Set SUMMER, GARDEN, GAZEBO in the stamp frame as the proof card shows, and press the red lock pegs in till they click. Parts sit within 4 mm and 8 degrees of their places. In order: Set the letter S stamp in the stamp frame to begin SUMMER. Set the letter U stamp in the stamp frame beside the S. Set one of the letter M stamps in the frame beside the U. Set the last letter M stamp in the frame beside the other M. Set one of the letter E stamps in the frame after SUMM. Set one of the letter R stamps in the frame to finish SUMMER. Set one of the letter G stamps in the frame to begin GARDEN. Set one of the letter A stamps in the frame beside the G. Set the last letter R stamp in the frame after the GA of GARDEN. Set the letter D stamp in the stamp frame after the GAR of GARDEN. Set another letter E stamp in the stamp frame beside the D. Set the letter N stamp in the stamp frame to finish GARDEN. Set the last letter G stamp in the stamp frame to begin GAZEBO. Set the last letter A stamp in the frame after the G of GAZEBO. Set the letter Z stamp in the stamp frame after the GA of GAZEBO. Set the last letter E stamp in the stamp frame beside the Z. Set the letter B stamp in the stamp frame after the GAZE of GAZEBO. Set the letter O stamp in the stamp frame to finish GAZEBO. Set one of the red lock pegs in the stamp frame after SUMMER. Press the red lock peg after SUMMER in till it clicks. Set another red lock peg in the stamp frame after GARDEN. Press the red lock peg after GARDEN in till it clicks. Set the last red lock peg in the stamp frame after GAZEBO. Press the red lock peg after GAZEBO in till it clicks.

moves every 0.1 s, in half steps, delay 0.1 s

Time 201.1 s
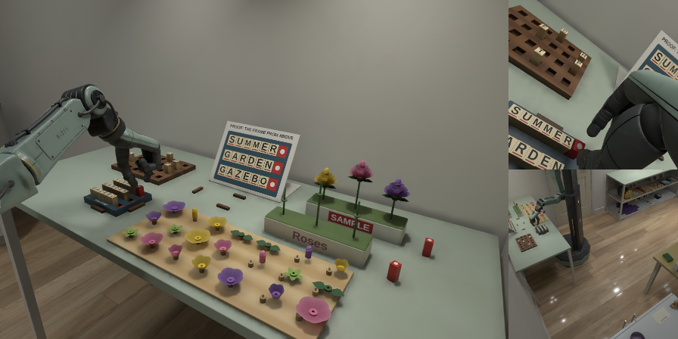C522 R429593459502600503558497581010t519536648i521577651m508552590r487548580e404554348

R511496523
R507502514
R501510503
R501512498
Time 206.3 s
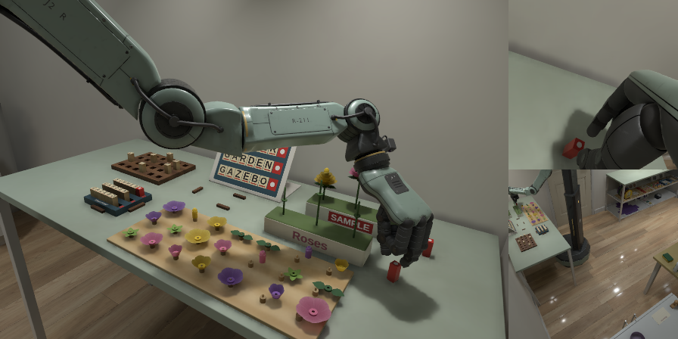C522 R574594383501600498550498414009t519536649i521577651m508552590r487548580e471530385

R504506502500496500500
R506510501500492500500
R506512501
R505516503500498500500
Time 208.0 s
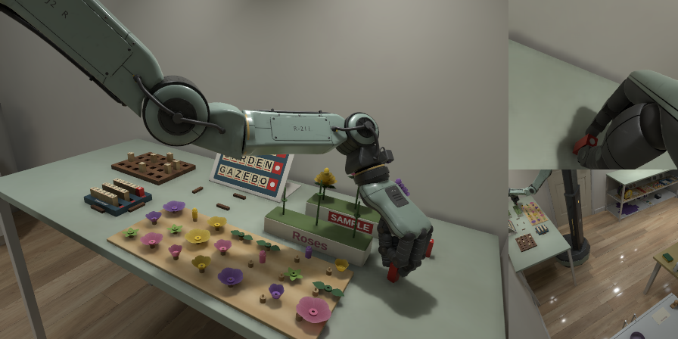C522 R575600383501600498554497416003t519540649i521572651m508552590r487548580e473529385

Rt501511496i502489496m500499496r500500496
R500498500t501514495i502485495
R500494500t501515495m500500496r500500496
R500490500i503485495m500500496r500500497
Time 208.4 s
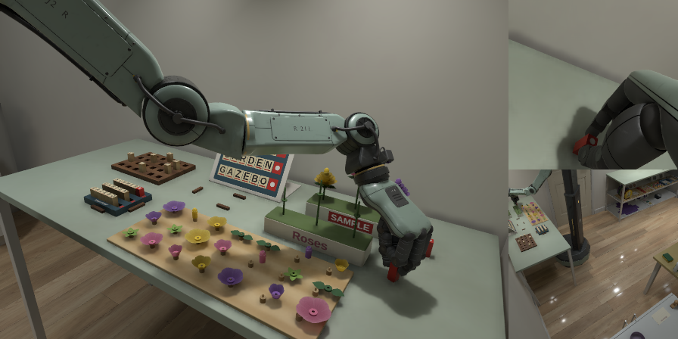C522 R575600383501600498554498416001t519541648i521571650m508552587r487549576e473529385

R500482500t502514496m500500496r500500497
R500478500m500500496r500500497
R500486500m500500496r500501497
hold
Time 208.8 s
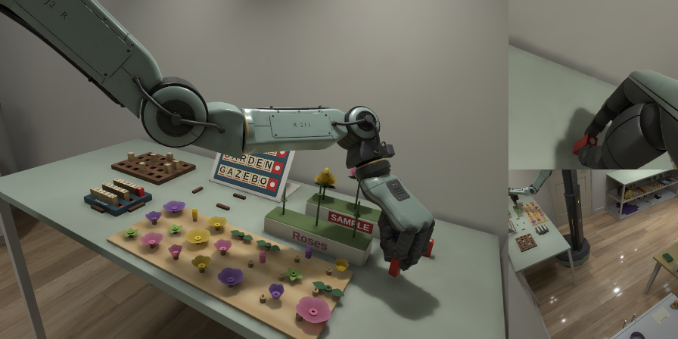C522 R575596383501600498554497416001t519541648i522571650m508552581r487549572e472530385

Rm500500496r500501497
hold
R497498501
R496490500501496498500t503514496m500502499r500502498
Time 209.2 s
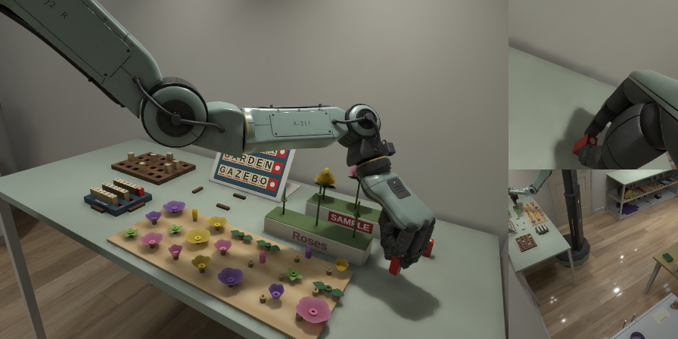C522 R575596383501600498554498416001t519541648i522571650m508552577r487550569e472530385

R491478500503494495500
R477468498503490495500
R461464499503488495500
R445466510501486494500
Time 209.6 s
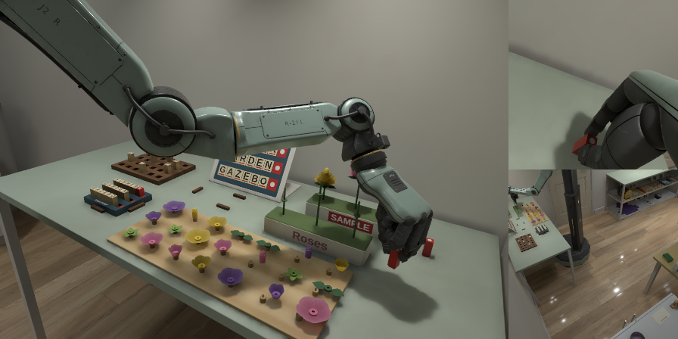C522 R573592383504600499558497418002t520541648i522571650m508554576r487552567e466535383

R432468519498484495500
R421472527496482498500
R409478539496478500500
R398484550496476500500
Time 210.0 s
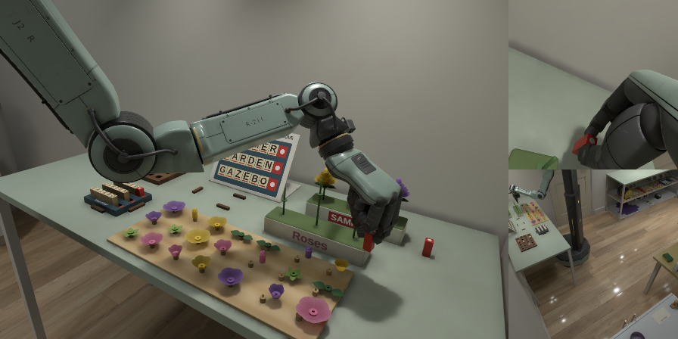C522 R559584387508600499567494426002t520541648i522571650m508554576r487552567e450545381

R393490554495476502500
R393494559495474502500
R395498560495472502500
R393500559496470505500
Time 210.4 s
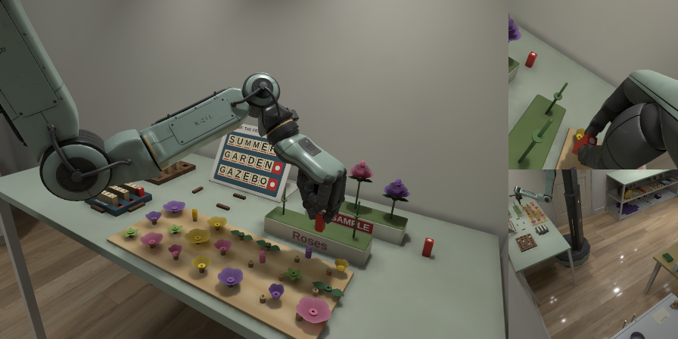C522 R536581398510600497579491440002t520541648i522571650m508554576r487552567e430552378

R395500560496470505500
R395502560496468505500
R393502559497466505500
R393502559497466505500
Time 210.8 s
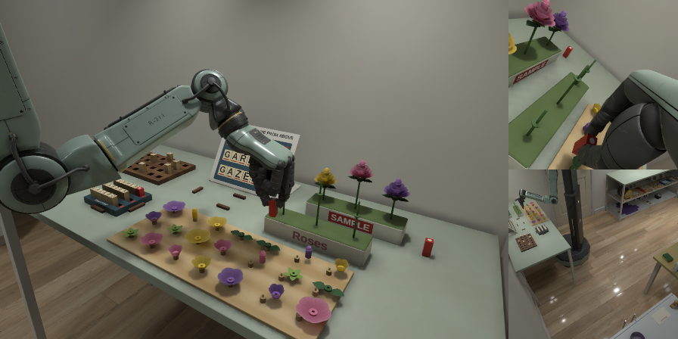C522 R510581413509599495592490463002t520541648i522571650m508554576r487552567e411555370

R394502557499464506500
R394504557499462506500
R393504556499460506500
R392504553501458507500
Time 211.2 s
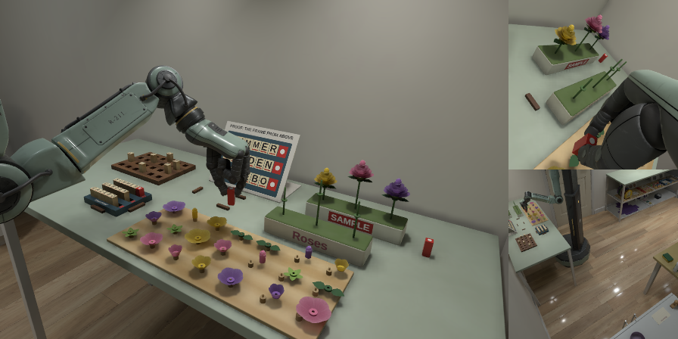C522 R490581423508600495599492486002t520541648i522571650m508554576r487552567e404556363

R392506553501456507500
R391506551501454507500
R389508550503452508500
R390512548505452509500
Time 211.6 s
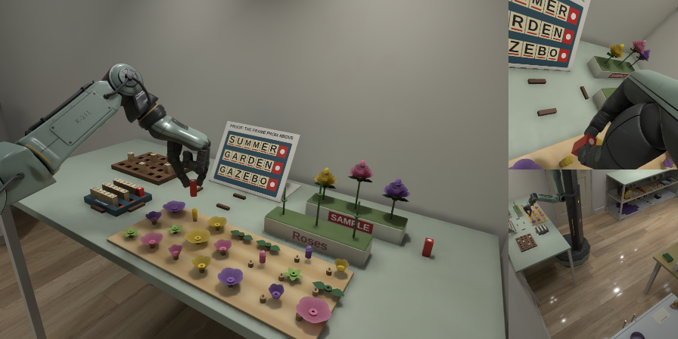C522 R466582435506600497598495518002t520541648i522570650m508554576r487552567e400554353

R389516544505450509500
R391518540503448508500
R400524535503450508500t503514496i501485495
R413530530504454506500
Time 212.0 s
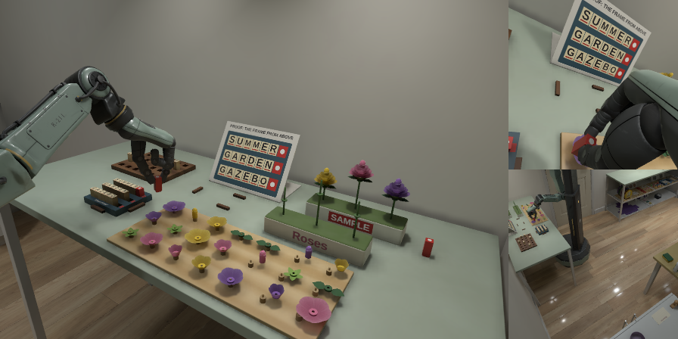C522 R442585444502600500585498553002t520541648i522570650m508554576r487552567e402553343

R430532523503460503500
R444532516502466501500
R465528510503472499500
R480522504503480499500
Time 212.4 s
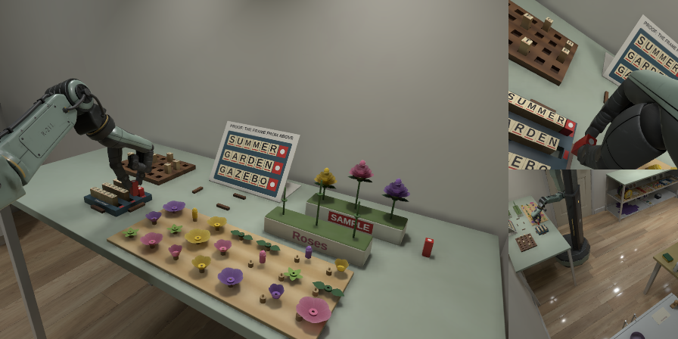C522 R426591449501600501565498576002t521541649i521570650m508554576r487552567e405552339

R493512501
R497504501
hold
hold
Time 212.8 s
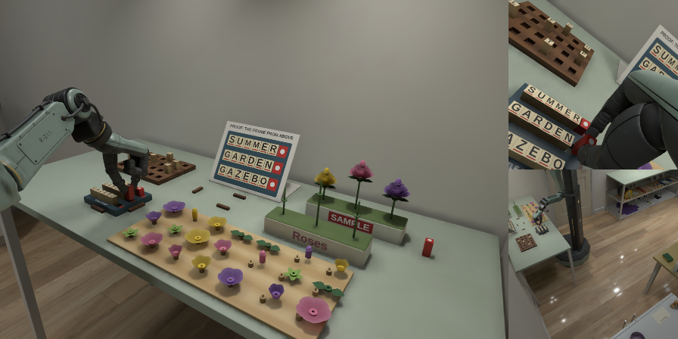C522 R424594450502600502558497581002t521541649i521570650m508554576r487552567e405551336

R499500502500498500500
R497502503502494496500
R491504505503492495500
R491506505503492495500
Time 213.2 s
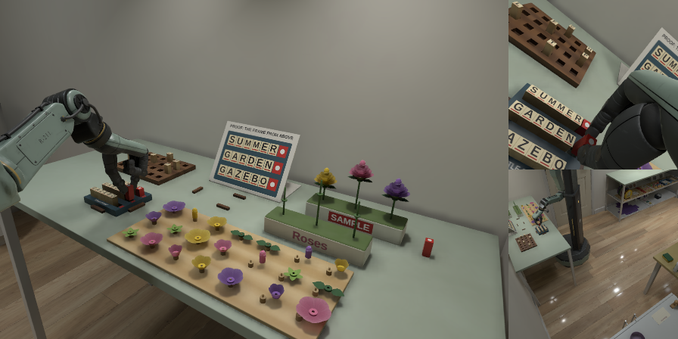C522 R423595451504600504555495583002t521541649i521570650m508554576r487552567e406551336

R495508502
R498510499
R500512500
R502512501
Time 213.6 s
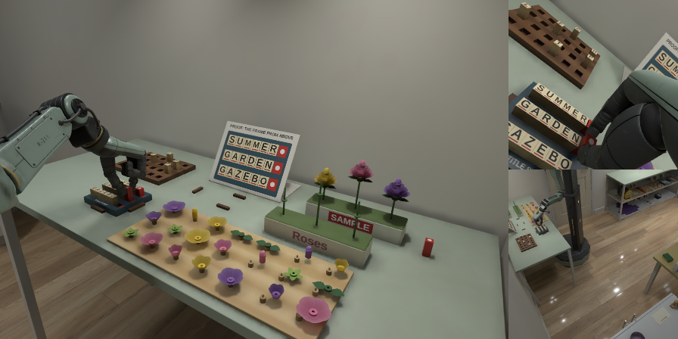C522 R422597451505600504554494584002t521541649i521570650m508554576r487552567e406551335

R502510501
R501512498
R499512497
R500510500
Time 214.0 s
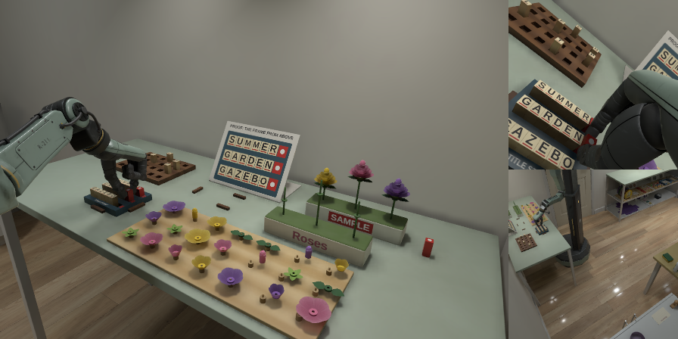C522 R422599451505600504554494584002t521541649i521570650m508554576r487552567e406551335

R500506500
hold
hold
R500500500t501514496
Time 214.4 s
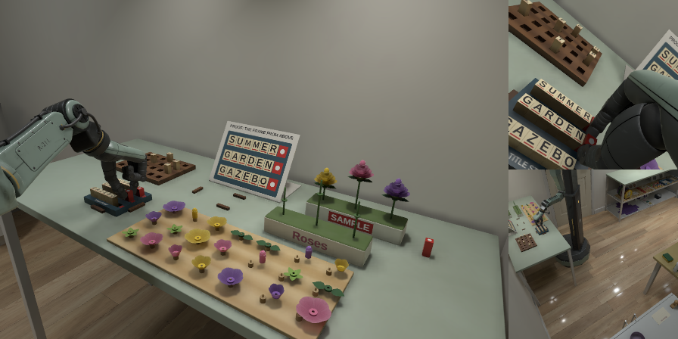C522 R422599451505600504554494584002t521541649i521570650m508554576r487552567e406551335

hold
hold
hold
hold
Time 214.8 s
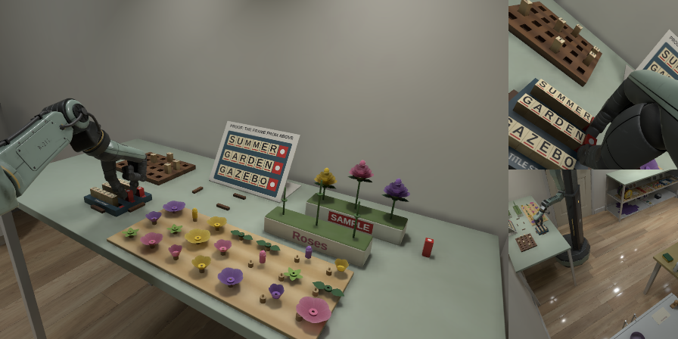C522 R422599451505600504554494584002t521541649i521570650m508554576r487552567e406551335

Rt500508498i501492498
Rt500501500i500499500
Rt500499500i500501500
hold
Rt500499500
